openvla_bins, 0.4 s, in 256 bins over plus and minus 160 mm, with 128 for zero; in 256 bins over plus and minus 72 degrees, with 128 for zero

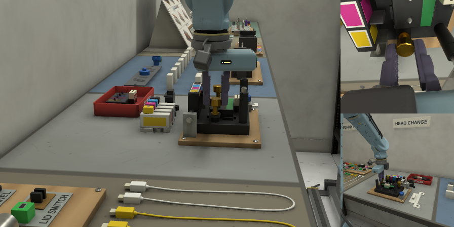R 72 -28 898, 0 96 27, 100 0 -1, 20. Base. Camera 1141, -1 -96 -27

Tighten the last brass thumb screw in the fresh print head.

127 128 129 128 150 134 36 128 128 128
